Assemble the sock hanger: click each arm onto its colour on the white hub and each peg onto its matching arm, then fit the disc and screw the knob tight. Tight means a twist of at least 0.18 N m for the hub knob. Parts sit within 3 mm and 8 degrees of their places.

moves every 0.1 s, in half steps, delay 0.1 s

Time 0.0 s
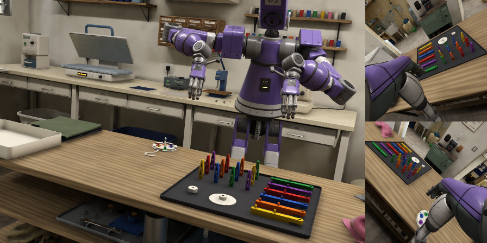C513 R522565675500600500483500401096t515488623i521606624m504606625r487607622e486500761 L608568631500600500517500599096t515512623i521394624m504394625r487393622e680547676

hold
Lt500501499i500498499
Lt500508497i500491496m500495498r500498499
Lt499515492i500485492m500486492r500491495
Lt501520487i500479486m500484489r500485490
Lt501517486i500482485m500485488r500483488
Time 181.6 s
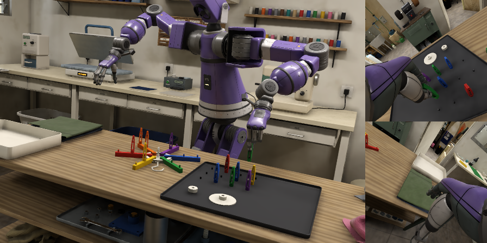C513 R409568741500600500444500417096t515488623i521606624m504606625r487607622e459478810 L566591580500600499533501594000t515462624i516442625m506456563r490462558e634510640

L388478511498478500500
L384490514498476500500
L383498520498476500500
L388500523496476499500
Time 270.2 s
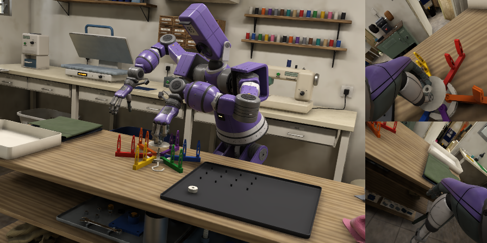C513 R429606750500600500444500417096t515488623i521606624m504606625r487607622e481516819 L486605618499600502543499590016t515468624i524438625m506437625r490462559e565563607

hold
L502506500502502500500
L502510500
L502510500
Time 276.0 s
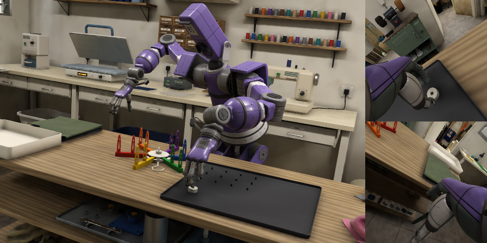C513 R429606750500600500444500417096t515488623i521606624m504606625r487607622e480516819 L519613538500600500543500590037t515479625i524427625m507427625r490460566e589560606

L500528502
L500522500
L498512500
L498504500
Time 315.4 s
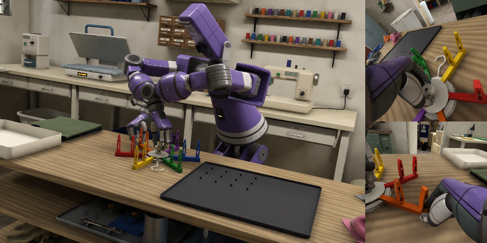C513 R463620652525589462416500445001t515534624i516558625m506544567r490536561e440545744 L486610618500600500442500581026t515475624i524434626m506434626r490460566e537538617

L500500500500502500500t500501500i500502500m500501500
L500500502500504500500t501487497i499507498m500506497r500500499
L500502502500510500500t502474491i498513495m499512494r500500497
L500504500500522500500t503466486i497518493m499516492
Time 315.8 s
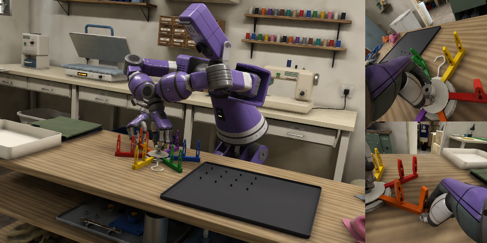C513 R463620652525589462416500445001t515534624i516558625m506544567r490536561e440545744 L486610618500600500444500583023t516473624i524436626m507436625r490460565e537538616

L500506500500542500500r500500497
L500506500500562500500t503467487i497519493m499517493r500500497
L502506500502576500500e546484480
L502506500502582500500r500500497
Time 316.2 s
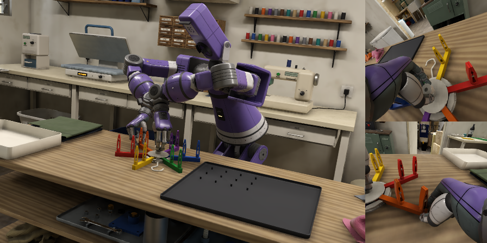C513 R463620652525589462416500445001t515534624i516558625m506544567r490536561e440545744 L486611618500600500477500597020t516472624i523437625m505437625r490460561e542536614

L502506500500584500500
L502506500500584500500t502467486i498518493r500499497e567492479
L502508500500584500500
L502506500500584500500
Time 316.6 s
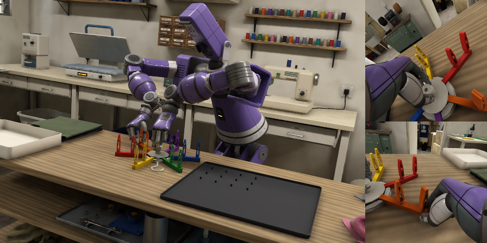C513 R463620652525589462416500445001t515534624i516558625m506544567r490536561e440545744 L485611618500600500538500593020t516472624i523437625m505437625r490459558e555533609

L502506498502584498500r500499499
L502508498502584498500
L502508498500582500500
L504508499500578500500r500499499e554526493
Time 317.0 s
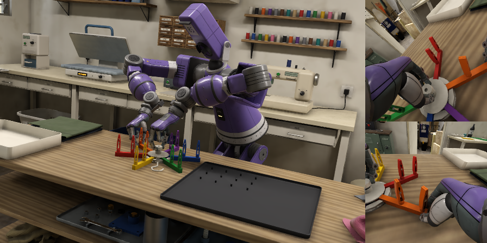C513 R463620652525589462416500445001t515534624i516558625m506544567r490536561e440545744 L486611618501600500585499553020t516472624i523437625m505437625r490458557e571534606

L502508498502574500500
L502508498502568498500
L503508496502564500500t501467487
L501508496500562500500e503524496
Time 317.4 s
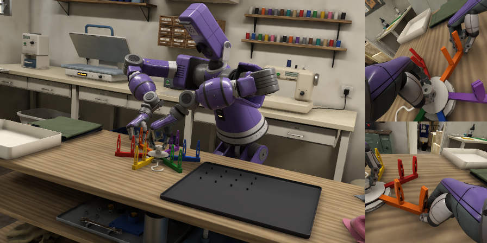C513 R463620652525589462416500445001t515534624i516558625m506544567r490536561e440545744 L486611618501600500600499502020t516472624i523438625m505437625r490457556e578536606

Re500498500 L501508496500562500500e499548494
L501508496502570498500e491556494
L501508496502578498500e474544498
L500508498502584500500
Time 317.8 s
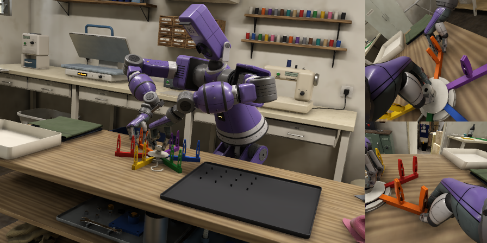C513 R464620652525589462416500445001t515534624i516558625m506544567r490536561e440545744 L486611618500600500589500455020t516472624i523438625m505437625r490457556e578544605

L500508498500584500500
L500508500500584498500
L500508500500584498500e419512512
L500508500502584498500
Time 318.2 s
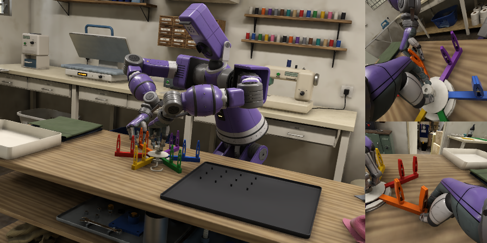C513 R463620652525589462416500445001t515534624i516558625m506544567r490536561e440545744 L486611618500600500546500411020t515472624i523438625m505437625r490457556e567550605

L500508500500586498500t501467486i498517494
L498508500500584498500
L498508500500586498500e415500534
L498508502500582498500e423492535
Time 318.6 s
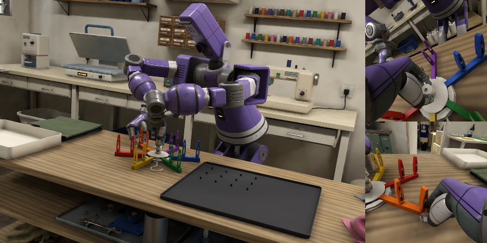C513 R463620652525589462416500445001t515534624i516558625m506544567r490536561e440545744 L486611617500600500485500401020t514472624i524438625m505437625r490457556e550552610

L498506502498576500500e436492532
L498506502500560500500
L500506502500542498500
L500506502500524498500
